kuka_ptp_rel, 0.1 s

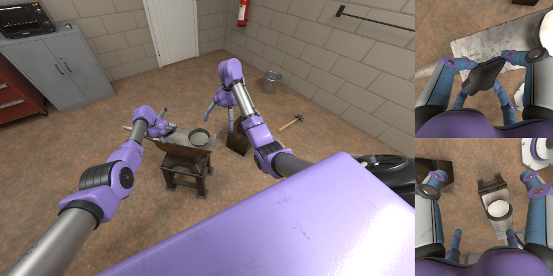R joints 32 17 84 127 157 30, 629 -386 212, 0 0 -100, 19 98 0, 195, tips 0 -110 179, 109 0 179, 0 109 179, -109 0 179. L joints 53 -19 23 16 -67 113, 781 -44 61, 29 -23 -93, -19 -96 18, 107, tips 0 64 178, 31 -1 176, 0 -63 178, -35 1 177. Camera 89 -31 823, 56 -26 -79, -42 -91 0

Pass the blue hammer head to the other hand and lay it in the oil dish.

L: PTP_REL {A1 0.09, A2 -0.03, A3 -0.06, A4 0.00, A5 -0.03, A6 0.05}
L: GRIP(92.6)
L: SET_index({index_x 0.9, index_y 0.1, index_z 1.3})
L: SET_ring({ring_x -1.0, ring_y -1.0, ring_z 0.3})
